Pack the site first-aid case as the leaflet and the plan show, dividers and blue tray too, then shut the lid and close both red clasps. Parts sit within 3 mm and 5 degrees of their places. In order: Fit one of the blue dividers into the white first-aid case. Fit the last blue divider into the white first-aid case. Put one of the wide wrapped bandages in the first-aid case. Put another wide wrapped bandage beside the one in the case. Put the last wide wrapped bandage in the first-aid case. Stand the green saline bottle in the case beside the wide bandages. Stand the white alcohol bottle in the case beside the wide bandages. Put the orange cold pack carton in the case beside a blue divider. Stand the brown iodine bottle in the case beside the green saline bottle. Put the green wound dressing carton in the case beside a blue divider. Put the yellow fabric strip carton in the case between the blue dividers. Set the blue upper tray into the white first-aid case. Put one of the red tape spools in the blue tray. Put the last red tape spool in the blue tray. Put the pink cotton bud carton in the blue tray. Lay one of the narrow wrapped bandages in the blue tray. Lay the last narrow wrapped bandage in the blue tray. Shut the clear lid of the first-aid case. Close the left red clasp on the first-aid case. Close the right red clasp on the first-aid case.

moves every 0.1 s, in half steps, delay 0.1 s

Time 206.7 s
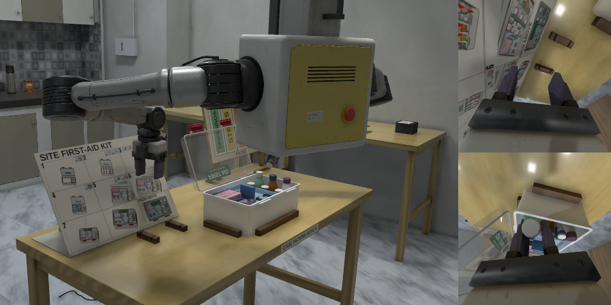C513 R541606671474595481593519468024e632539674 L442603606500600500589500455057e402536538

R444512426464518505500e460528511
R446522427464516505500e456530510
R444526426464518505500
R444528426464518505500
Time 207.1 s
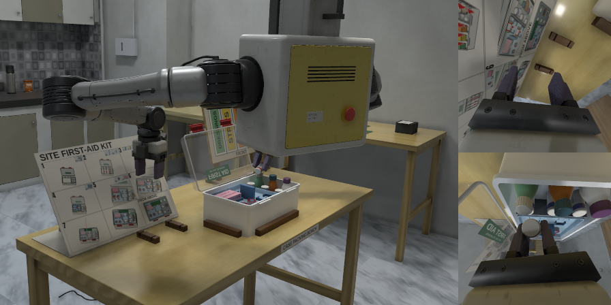C513 R529609655467586461587512453024e624544677 L442603606500600500589500455057e402536538

R445530431466516506500
R451530439470516505500
R462528454476512504500
R473524469485508502500
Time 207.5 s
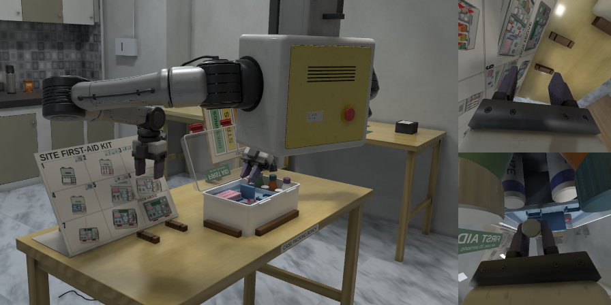C513 R518615642459574447581502441024e615554676 L442603606499600500589500455057e402536538

R485516484491504502500
R495510495
hold
R502502500
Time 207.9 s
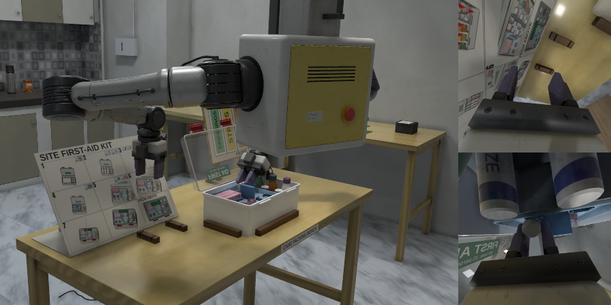C513 R516619639457570444579500439024e612559675 L442603606500600500589500455057e402536538

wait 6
R499502498500502500500
R499506498
R500510498
R500512500
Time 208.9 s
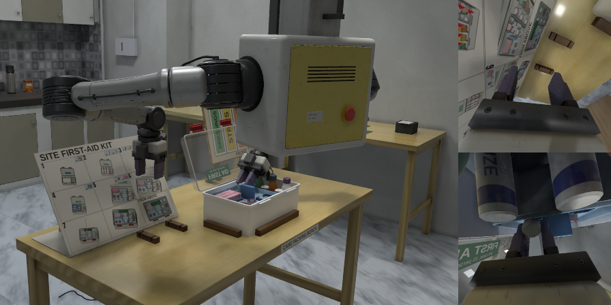C513 R516619638457570444579500438024e612560675 L442603606500600500589500455057e402536538

R500512502
R500512502
R500512500
R500508498
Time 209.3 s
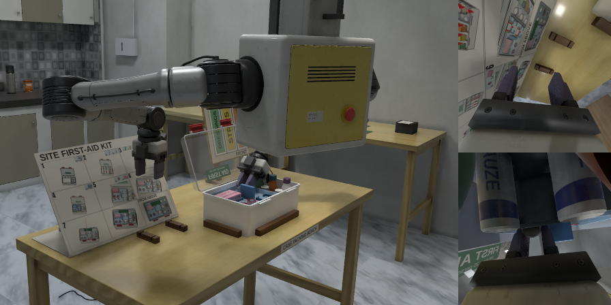C513 R516622639456570444579500438024e612561675 L442603606500600500589500455057e402536538

R500504498
hold
hold
R500502500500500500510
R500502500500500500508
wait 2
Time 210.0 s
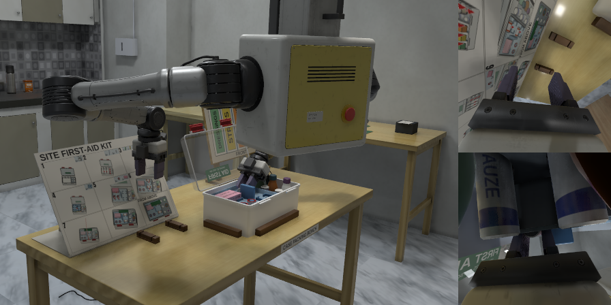C513 R516623638456570444579500438024e612562674 L442603606500600500589500455057e402536538

hold
hold
R500500500
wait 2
R500494500
R500484500
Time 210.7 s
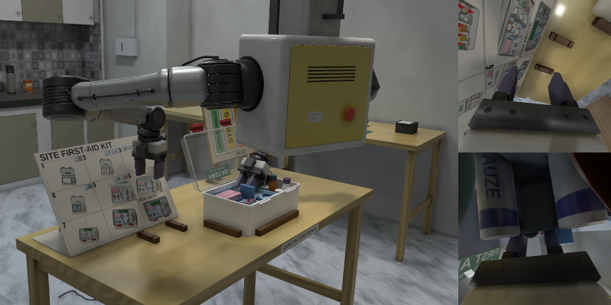C513 R516623638456570444579500438032e612562674 L442603606500600500589500455057e402536538

R501472502502498500500
R503462505e503472511
R508458510508496500500e507466512
R516462518515492499500
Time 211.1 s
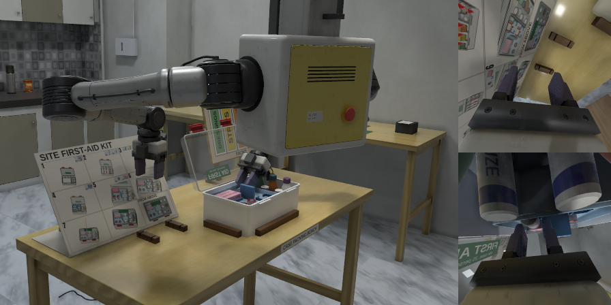C513 R516618639457571444579500439032e613558676 L442603606500600500589500455057e402536538

R524470529523486499500
R530478536529482499500
R534482539533480500500
R535486542533478500500
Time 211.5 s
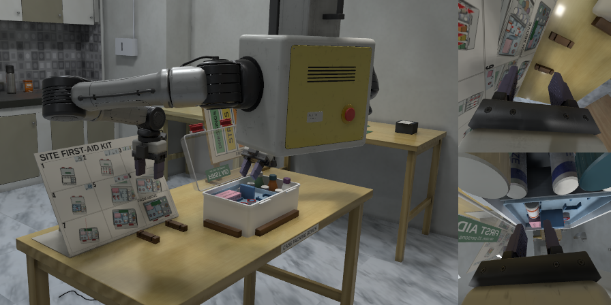C513 R521611644461579452584509447032e616551677 L442603606500600500589500455057e402536538

R537486542533478498500
R536486544533480498513
R537488548535480500500
R540494553535480500500e530470495
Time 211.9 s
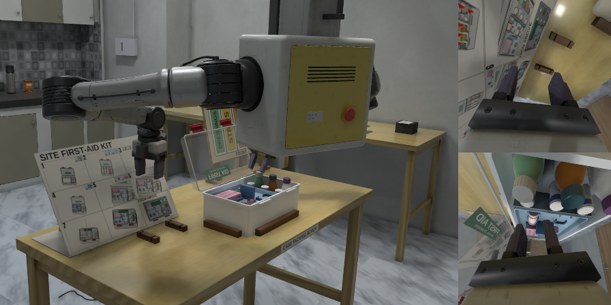C513 R528608653468589467591519464032e621545678 L442603606500600500589500455057e402536538

R545502561533480498500
R545508569533480498500
R546514571533480500500 L500500500
R545516567533478500500
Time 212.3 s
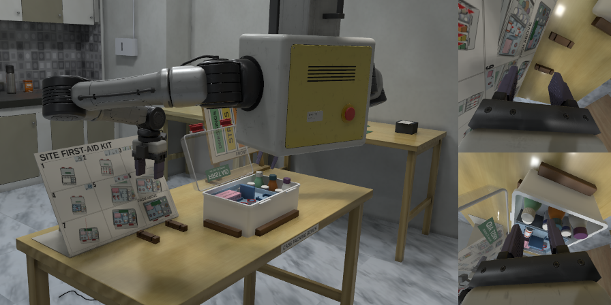C513 R537608665472595486595526483045e628540676 L442603606500600500589500455057e402536538

R539520557535478500500
R532520547535480500500
R522522534535480500500
R520524528535480498500
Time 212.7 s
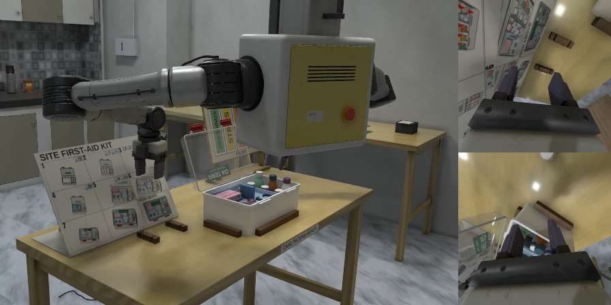C513 R545612678472596505596528504045e635539673 L442603606500600500589500455057e402536538

R517526523533480498500
R515524522533480500500
R513524522535480500500e510506494
R515524522535480500500
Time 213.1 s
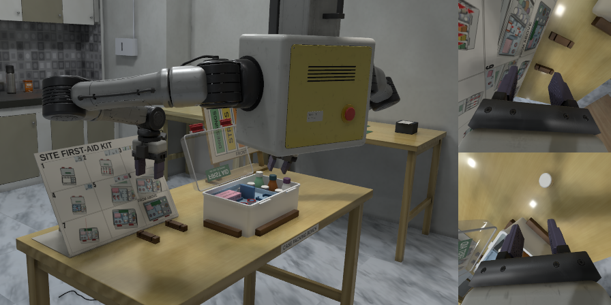C513 R549617683471593524594523525045e637541671 L442603606500600500589500455057e402536538

R515522524535480500500
R515522522535480500500
R514522520535478500500
R514522520533480500500
